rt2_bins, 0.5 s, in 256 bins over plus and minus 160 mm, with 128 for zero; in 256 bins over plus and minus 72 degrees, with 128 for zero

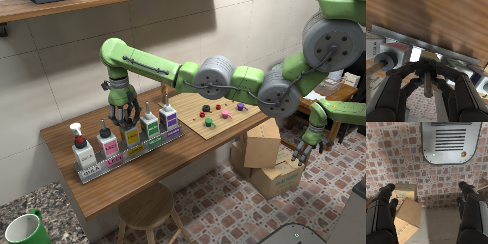R 251 -187 713, 0 0 -100, 0 100 0, 126, tips 18 -74 147, 18 74 147, -18 74 147, -18 -74 147. L 515 551 1045, 0 0 -100, 36 -93 0, 9, tips 22 11 144, 18 -13 145, -18 -7 143, -18 13 145. Base. Camera -244 773 1584, 70 -41 -58, -53 -85 -3

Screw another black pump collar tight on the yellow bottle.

0 128 128 128 128 128 128 0 128 128 128 128 128 128 128 128 128 128 128 128 128 128 128 128 128 128 183 127 145 132 128 106 134 128 105 134 128 148 135 128 128 128
